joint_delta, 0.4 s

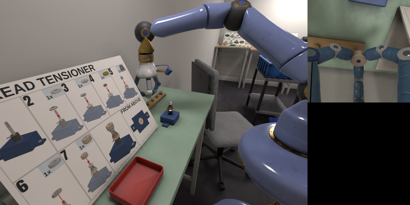R joints 56 56 69 82 -51 78 -36, 560 -166 86, -2 1 -100, 65 76 0, 21, tips 0 -19 131, 16 9 132, -16 9 131. Torso joints 508. Base. Camera 438 436 357, 14 -89 -44, -99 -15 -1

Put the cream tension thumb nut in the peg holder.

R445551450425477484546485t500504497i494497497m506496496 B500500500
